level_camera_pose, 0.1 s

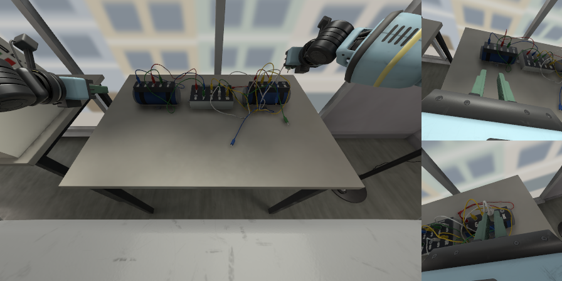R 318 277 568, 8 63 77, 99 -1 -10, 12. L -346 257 380, 8 58 81, 100 0 -9, 25. Base. Head 0 54. Camera 1303, 0 81 59, 100 0 0
R580569392508563577599499490012 L414564345508558581600500491025 B500500500 E500500

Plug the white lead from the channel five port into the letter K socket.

R587575402502552585600500498000
